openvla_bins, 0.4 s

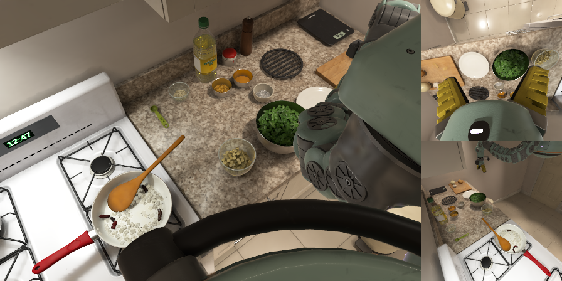R 385 -149 806, 2 54 84, -82 50 -30, 87. Camera 935, -2 -55 -84

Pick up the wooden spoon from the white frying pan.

128 142 152 128 128 128 254
